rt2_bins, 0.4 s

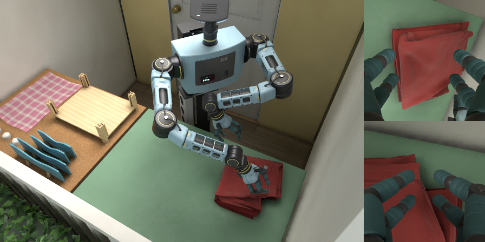R 600 18 129, 38 49 -78, 80 -61 0, 22, tips 19 -19 131, 19 19 131, -19 19 131, -19 -19 131. L 336 -10 186, 28 37 -88, 54 70 47, 70, tips 19 43 131, 19 -43 131, -19 -43 131, -19 43 131. Base. Camera 1121 -461 1282, -65 18 -74, 33 94 -6

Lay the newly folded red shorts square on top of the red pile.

0 119 147 121 131 125 128 204 128 128 128 128 128 128 128 128 128 128 128 128 128 128 128 128 128 128 95 128 128 128 128 128 128 128 128 128 128 128 128 128 128 128
